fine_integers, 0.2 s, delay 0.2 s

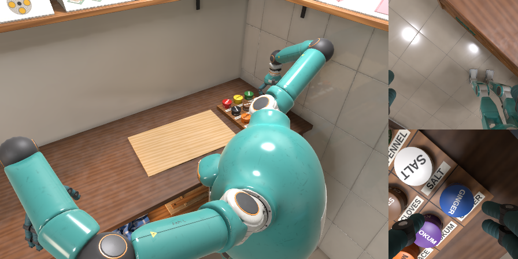R 45 -694 116, 1 0 -100, -100 -9 -1, 64, tips 0 -41 145, 12 40 146, -12 41 146. L 459 368 312, 0 0 -100, 0 -100 0, 126, tips 0 75 145, 12 -74 147, -12 -74 147. Base. Camera -21 614 938, 28 -72 -64, -94 -35 -1
4535,-69384,11612,-23160,21087,-47,6432,0,-4122,14512,1151,3982,14624,-1151,4058,14636,45938,36797,31215,31412,18,10,12610,0,7514,14544,1152,-7408,14653,-1151,-7408,14653,0,0,0

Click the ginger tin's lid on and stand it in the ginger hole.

7533,-66764,17073,-23149,21076,-16,6679,0,-4279,14508,1151,4157,14618,-1152,4221,14630,45962,36801,31164,31405,15,5,12610,0,7515,14544,1151,-7408,14653,-1151,-7408,14653,-2,1,0
